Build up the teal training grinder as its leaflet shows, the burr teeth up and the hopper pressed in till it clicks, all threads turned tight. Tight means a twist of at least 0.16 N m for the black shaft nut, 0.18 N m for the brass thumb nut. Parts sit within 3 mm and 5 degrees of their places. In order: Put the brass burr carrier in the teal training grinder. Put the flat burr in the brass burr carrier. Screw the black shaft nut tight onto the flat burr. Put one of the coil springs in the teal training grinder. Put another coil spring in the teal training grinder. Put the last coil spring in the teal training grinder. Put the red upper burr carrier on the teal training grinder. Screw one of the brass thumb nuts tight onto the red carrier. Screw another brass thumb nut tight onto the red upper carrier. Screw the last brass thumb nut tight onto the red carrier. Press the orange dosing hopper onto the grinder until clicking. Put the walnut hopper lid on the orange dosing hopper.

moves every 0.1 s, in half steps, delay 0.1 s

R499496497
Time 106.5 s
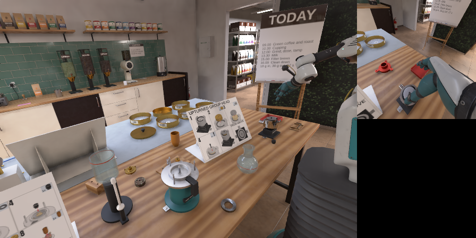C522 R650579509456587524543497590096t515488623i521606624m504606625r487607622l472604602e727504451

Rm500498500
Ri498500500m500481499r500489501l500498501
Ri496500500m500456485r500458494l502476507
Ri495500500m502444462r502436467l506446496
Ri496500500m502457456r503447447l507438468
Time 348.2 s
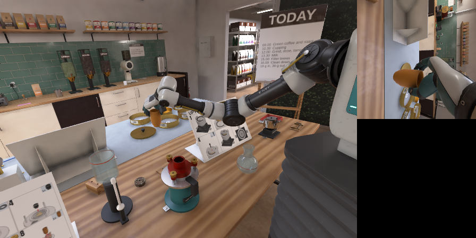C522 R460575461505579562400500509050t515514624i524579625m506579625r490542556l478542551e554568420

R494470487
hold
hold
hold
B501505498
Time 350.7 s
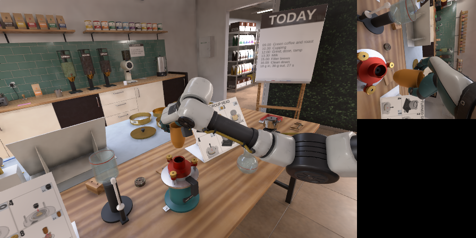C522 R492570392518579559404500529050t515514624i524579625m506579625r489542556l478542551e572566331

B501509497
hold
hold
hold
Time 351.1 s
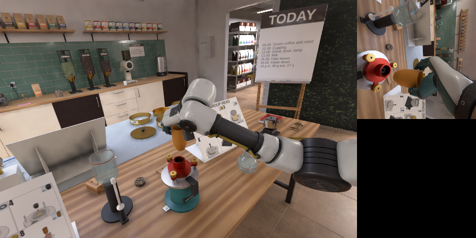C522 R493570389519579559405500531050t515514624i524579625m506579625r490542556l478542551e572566326

hold
hold
hold
hold
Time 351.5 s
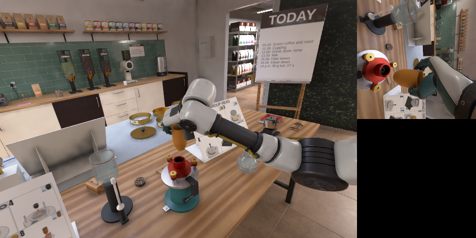C522 R493570389519579559405500531050t515514624i524579625m506579625r489542556l478542551e572566326

hold
hold
hold
R493498474500496500500
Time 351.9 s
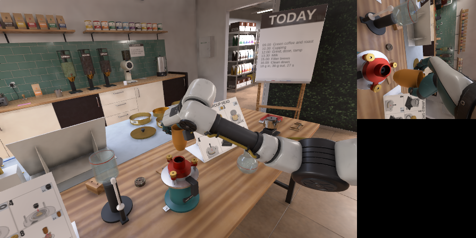C522 R493570389519579559405500531050t515514624i524579625m506579625r490542556l478542551e572566326

R485502454500494500500
R487516459
R496524482
R503524497
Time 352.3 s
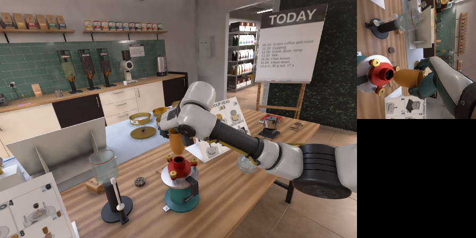C522 R491572383517579559404500528050t515514624i524579625m506579625r489542556l478542551e571569323

R504514499
R503504499
R501498496
hold
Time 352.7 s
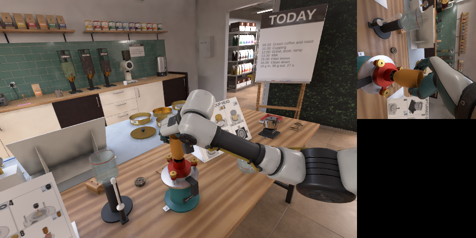C522 R491576383517579559404500528050t515514624i524579625m506579625r489542556l478542551e572570322

hold
hold
hold
R501498498
R501502496
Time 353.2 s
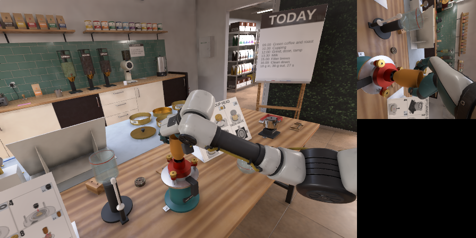C522 R491576383517579559404500528050t515514624i524579625m506579625r489542556l478542551e572570322

R502504494
R501506496
R501506496
R501508496
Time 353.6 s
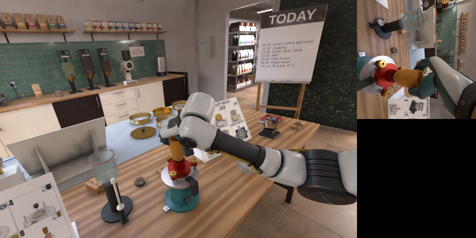C522 R491578382517579559404500528050t515514624i524579625m506579625r489542556l478542551e573571321

R501506496
R503506499
R503506499
R503506497
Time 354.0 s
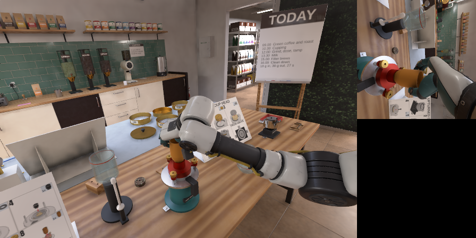C522 R491580382517579559404500528050t515514624i524579625m506579625r489542556l478542551e573571321

R501506496
R501506496
R501504498
Rt505540488i498478496m499479494r500501500
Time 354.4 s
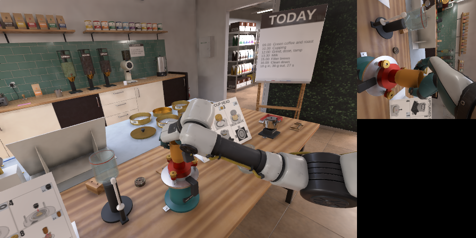C522 R490582382517579559404499528050t513514624i524579625m506579625r489542556l478542551e573572321

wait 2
R503504499
R503510497
R503514497
R503518499
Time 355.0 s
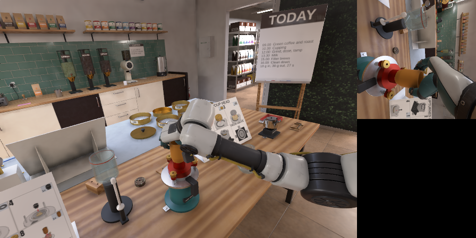C522 R490582382517579559404499528050t513515624i524579625m505579625r490543556l478542551e574572321

R503522499t508540488
R503526499
R503530499
R503536499t506540488m501480495
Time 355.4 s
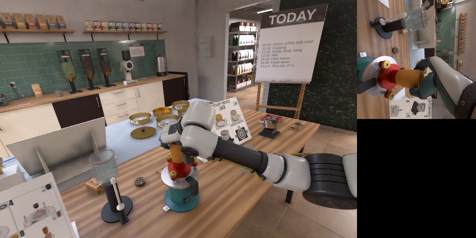C522 R490582382516578560404498528050t512515624i523579625m505579625r490543556l478542551e574573320

R503538499
R503542499
R502546501
R502550501
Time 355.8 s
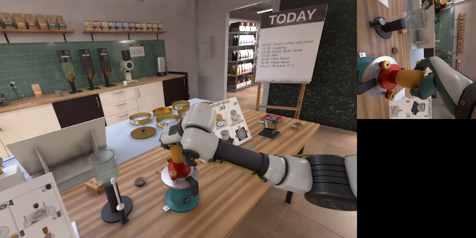C522 R490583382515578561404497529050t509515624i523579625m505579625r490543556l478542551e574573320

R496500501500500500500
hold
hold
Ri498482496m499482494
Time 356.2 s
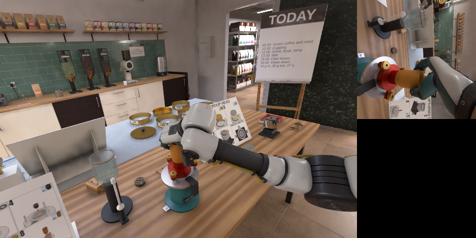C522 R490582382515578561404496529050t510513624i524577625m506577625r490543556l478542551e574573320

hold
hold
R498494499
R498488499
R498486499
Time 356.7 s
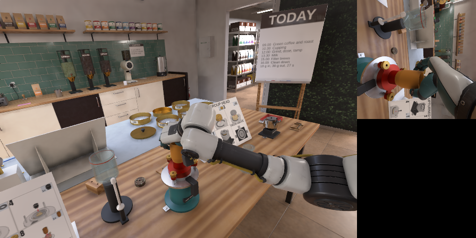C522 R490582382515578561404496529050t510513624i524577625m505578625r490543556l478542551e574573320

hold
Rt505542488m500483495
R499488497
hold
R501496496500500500500
hold
Rt504543487
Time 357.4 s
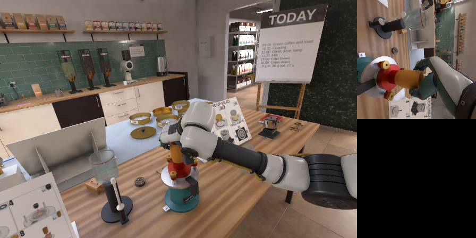C522 R490582382516578560404497528050t511513624i524577625m506578625r490543556l478542551e574573320

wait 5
Rt502530494i498487498m500487497
R501492498t500509499i500496499m500496499
R498488499t500499500i500501500m500501500
R498488499502500501500t500497500i500503500m500503500
Rt500495499i500506500m500506500
Rt501494500i500509500m500509500r500500503l500500503
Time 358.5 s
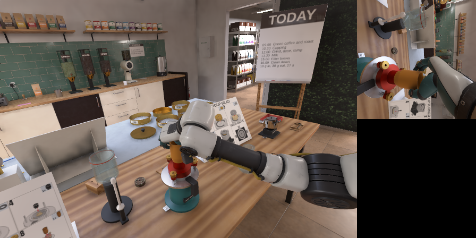C522 R490581383516578561404497529055t512509624i524579625m506579625r490543556l478542551e574573320

Rt503495500i500506500m500506500r500499504l500499504
Rt503499501i499503500r501496505
Rt502502500r500498505l501498505
Rt501503500r500500504
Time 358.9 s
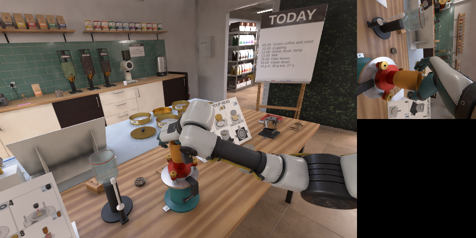C522 R489581383515578561404497528068t514504624i524586625m506587625r490541560l478541555e573573320

R502492494r500501503
R499472480r500500502l500500502
R495452468r500500502
R493442461r500500502
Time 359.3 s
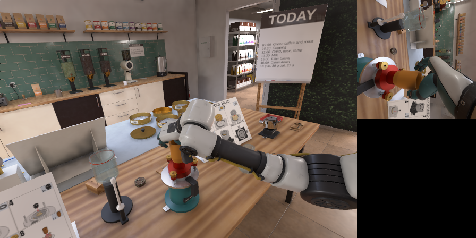C522 R489578381515578561404497529065t515507624i524586625m506587625r490541565l478539559e571572319

R493450466r500500501
R497468480
R499486491
hold
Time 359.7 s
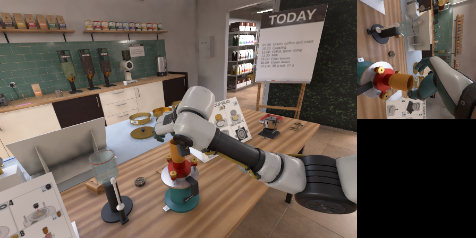C522 R488570375515578561404497529065t515507624i524586625m506587625r490541566l478540559e568571317

hold
R503496497
Ri500501500m500498500
Rt501495501i498506501m499485494
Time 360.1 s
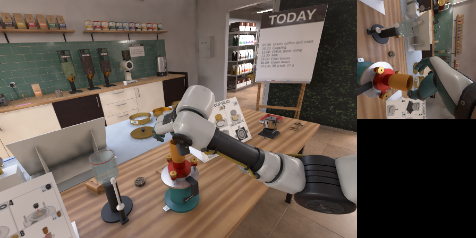C522 R488570375515578561404497529065t515507624i524587625m506586625r490541566l478540559e568571317

Rt501488501i495513501m499469480
Rt501484499i494516499m500461459
Rt500486498i494512497m501473457
Ri496506498m501488470
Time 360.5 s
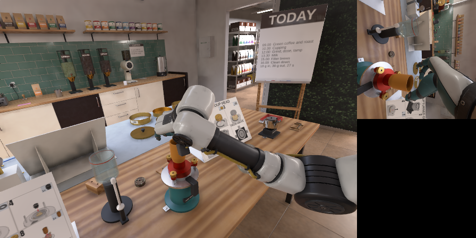C522 R488570375515578561404497529067t515494624i518602625m505549596r490541566l478540559e568571317

hold
Rm500499496
Rt500501500i499499500
R498500487496502501500t500512501i500488501m500500499
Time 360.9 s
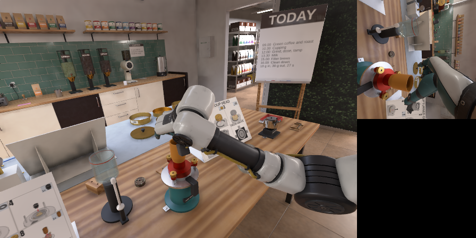C522 R488570375516578561404497529071t515488623i515604624m506543575r490541566l478540559e568571317

R493508468486504503500t500515501i500488501
R486520450476508506500t500515501i500490500
R481532442471510509500t500513500i500490499
R478542439468512512500t500514500i500489500
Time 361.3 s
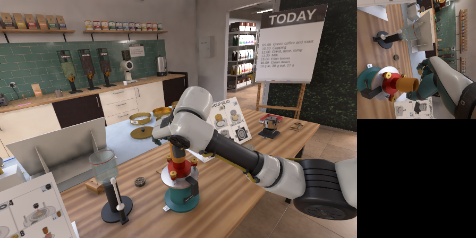C522 R485575366515586548406498534047t515505624i515589625m506544574r490541566l478540559e565573313

R480544439468514512500t500513500i500488500
R481546442467514514500t500512500i500488500
R482548440467512514500t500510500i500488500
R481546442467512515500t500498500i500499500
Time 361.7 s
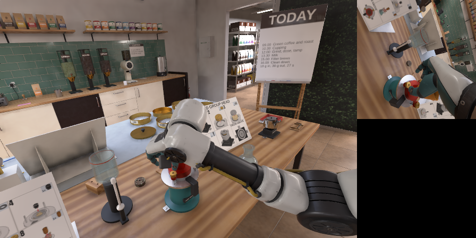C522 R481584355511595529409498542027t515518624i515576625m506544574r490541566l478540559e564575309

R480546439467512515500t501508498i501490498m500500499r500500499l501500499
R480546439469514516500t500503500i500497500m501500500r500499500l501500500
R482548440470514517500t500503500m500500501
R482548440470514519500t500502500i500498500m500500501
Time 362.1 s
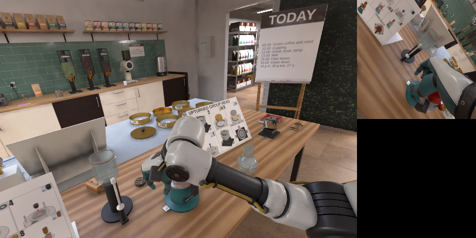C522 R476595342502600505414499551017t516524624i516568625m507543574r490540566l479540559e565578305

R481546442470512519500t501515497i502484496m500500498r500501498l500500498
R482548440472512519500t500501500i500499500m500500499r500501500l500499500
R483548441472512519500t500507499i500494499m500500498r500501499l500500499
R482550438471514521500t499492502i498510502m500500501r500500501l500500501
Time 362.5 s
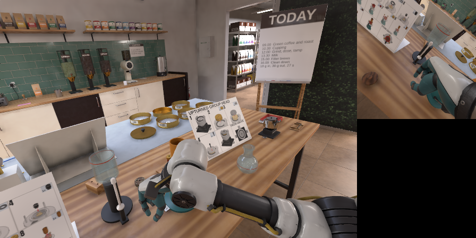C522 R471606330488598485419499558007t516530623i516562624m507543573r490541565l479539559e569583300

R482550438471514521500l500500501
R482550440473514522500
R482550440474514525500
R483550441476512525500
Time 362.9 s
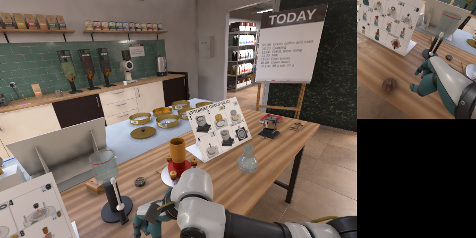C522 R466618315469589466426500567017t515524625i515569625m507543574r490540566l479539560e575589291

R483550441477512523500
R484542451481510517500
R485534467490506509500
R488522481
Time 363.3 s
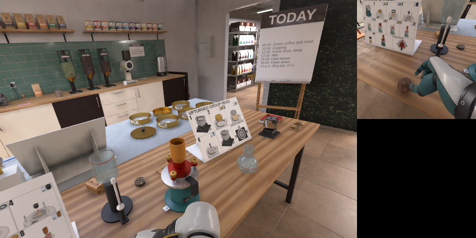C522 R462627305457579457430501572017t515524625i515569625m507543574r490540566l479539560e577592284

R493512489499500502500
R498502493
hold
R501496496
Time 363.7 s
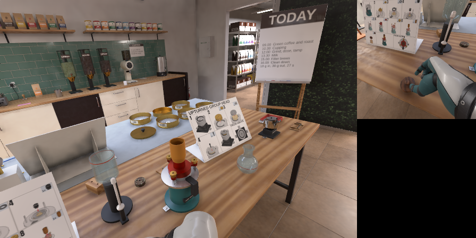C522 R460629304456579457430500572017t515524625i515569625m507543574r490540566l479539560e576592282

R501498498
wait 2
R501498496
R495510490
R490526481499502502500
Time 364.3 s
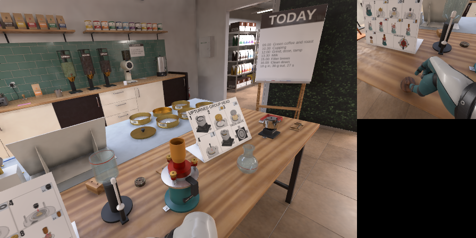C522 R460629304456579457430500572017t515524625i515569625m507543574r490540566l479539560e576592282

R487534478
R484532479
R485524482502500501500
R490518488
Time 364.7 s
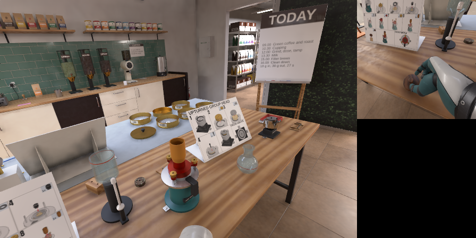C522 R457636300455578457431500572017t515524625i515569625m507543574r490540566l479539560e573591279

R496510492
R498500495
R501498496
hold
